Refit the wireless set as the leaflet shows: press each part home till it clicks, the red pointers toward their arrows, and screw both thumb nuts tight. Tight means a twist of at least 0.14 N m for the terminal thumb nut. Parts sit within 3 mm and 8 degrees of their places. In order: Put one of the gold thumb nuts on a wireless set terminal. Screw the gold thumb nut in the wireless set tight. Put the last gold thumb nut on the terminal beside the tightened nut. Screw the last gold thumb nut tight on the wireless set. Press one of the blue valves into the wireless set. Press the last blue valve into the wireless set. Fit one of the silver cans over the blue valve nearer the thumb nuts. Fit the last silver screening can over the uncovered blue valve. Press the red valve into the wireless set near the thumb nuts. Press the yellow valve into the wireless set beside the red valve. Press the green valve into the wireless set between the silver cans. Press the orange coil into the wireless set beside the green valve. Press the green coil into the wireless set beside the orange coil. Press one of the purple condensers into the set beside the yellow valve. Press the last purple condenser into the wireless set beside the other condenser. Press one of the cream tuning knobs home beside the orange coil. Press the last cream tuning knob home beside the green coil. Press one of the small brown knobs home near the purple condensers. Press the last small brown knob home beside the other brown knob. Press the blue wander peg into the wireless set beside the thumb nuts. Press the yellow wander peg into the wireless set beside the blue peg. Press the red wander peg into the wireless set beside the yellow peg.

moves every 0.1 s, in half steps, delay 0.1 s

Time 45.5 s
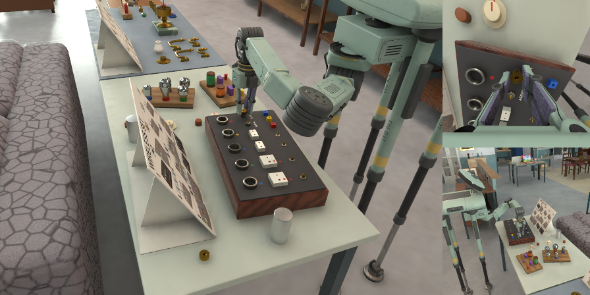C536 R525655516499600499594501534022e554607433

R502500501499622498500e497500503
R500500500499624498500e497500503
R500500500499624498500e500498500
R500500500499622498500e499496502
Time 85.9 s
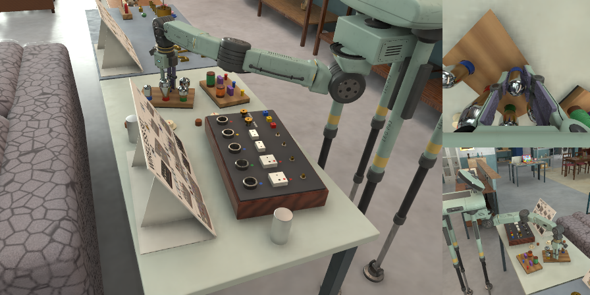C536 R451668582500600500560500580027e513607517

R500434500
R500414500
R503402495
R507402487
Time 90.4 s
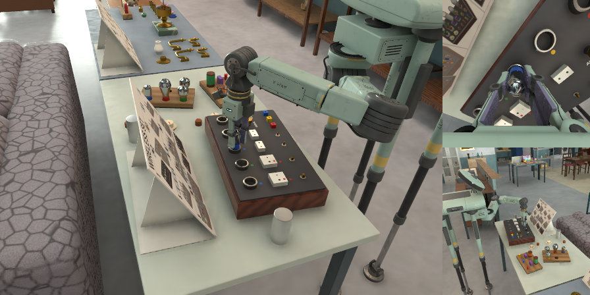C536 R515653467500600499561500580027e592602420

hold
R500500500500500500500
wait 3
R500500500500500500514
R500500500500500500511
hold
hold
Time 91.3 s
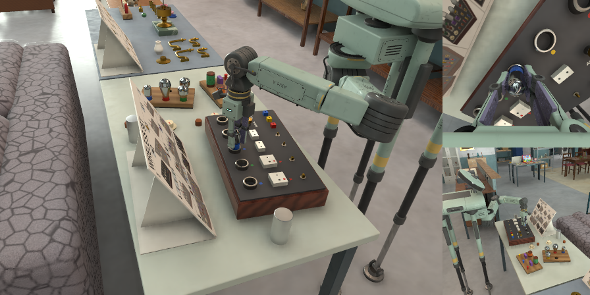C536 R515653467500600500561500580032e592602420

R500496500500500500508
R500478500
R498454499502500501500
R496428501
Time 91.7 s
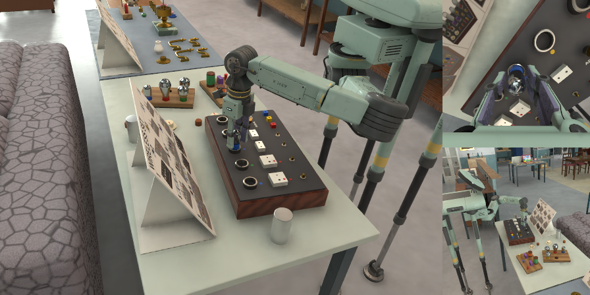C536 R515650467500600500561500580046e592600421

R492414506
R481434518500498500500
R465464530
R449498542500498500500
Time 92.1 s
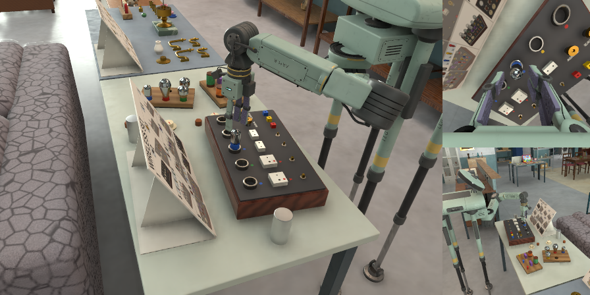C536 R513636468499600500560500580046e590594423

R439518550500498500500
R439548552500498500500
R444568547500498500500
R457566536
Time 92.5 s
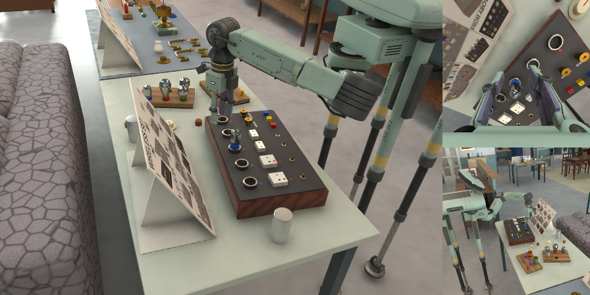C536 R502639478500600500559500581046e575593427

R471548523499498502500
R487524511
hold
hold
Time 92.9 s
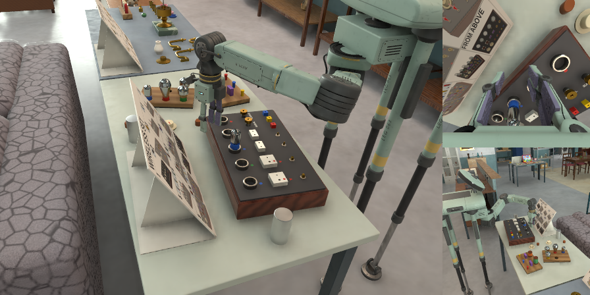C536 R495650483500600500558500581046e567596429

hold
B500498500
B500493500
B500486500
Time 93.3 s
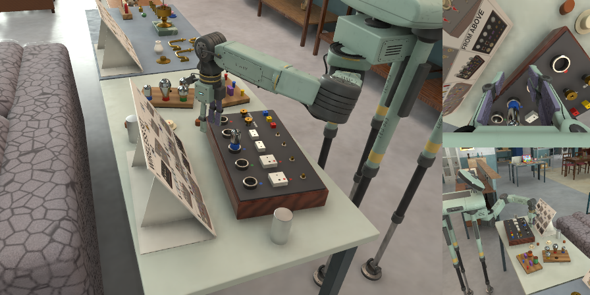C536 R495650484500600500558500582046e567596430

B500479500
B501472500
B501467499
B500463499
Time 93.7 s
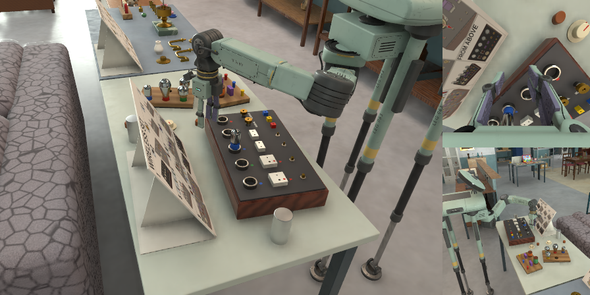C536 R492650493500600500558500581046e563596440

B500461499
B501459500
B501460500
B501461500
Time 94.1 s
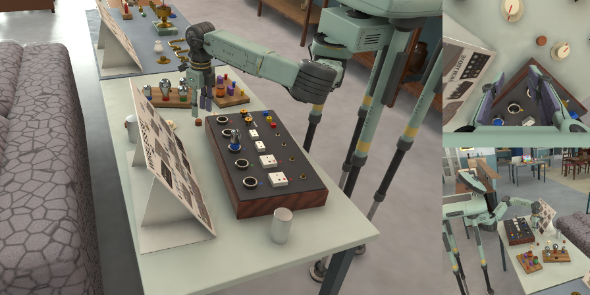C536 R486650509500600500558500581046e557596456

B500465499
B500470499
B500475500
B500481500
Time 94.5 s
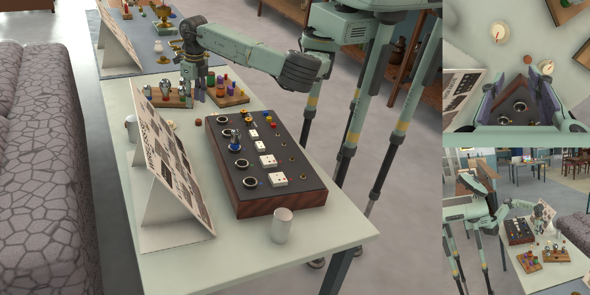C536 R481650521500600500558500581046e553596466

B500489500
hold
hold
R485490510 B500500500
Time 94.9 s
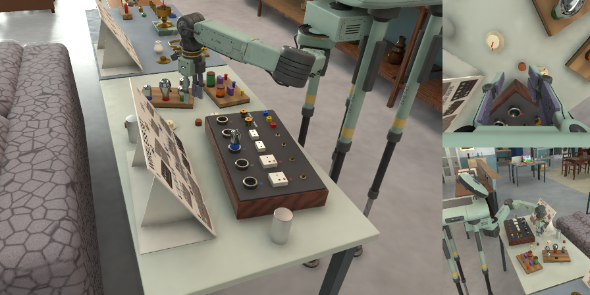C536 R479650526500600500558500581046e551596471

R465478530
R436460556500498500500
R413450572500496500500
R397456587500496500500
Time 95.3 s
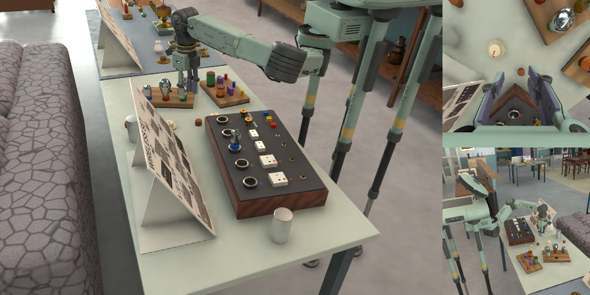C536 R470644534500600500557500582046e538592480

R391474591500496500500
R386492594499494502500
R392510589
R405536578499496502500
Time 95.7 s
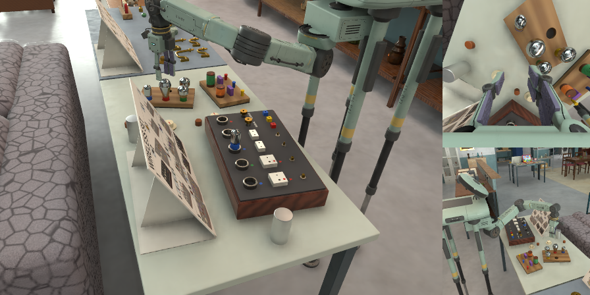C536 R447639553501600500554499584046e516591502

R421560564
R451560539
R477546519
R493524504
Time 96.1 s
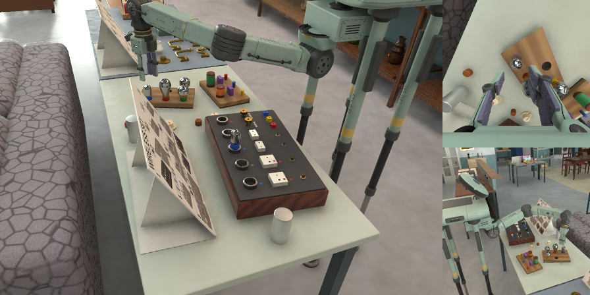C536 R434648564502600500553499585046e508597514

hold
hold
hold
R500514500
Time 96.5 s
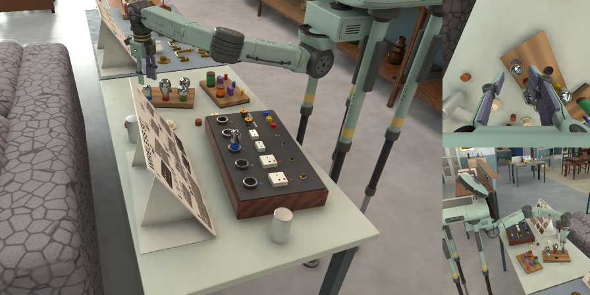C536 R433652565500600500553500585046e507598514

R500534500
R500560500
R498576499
R501572498
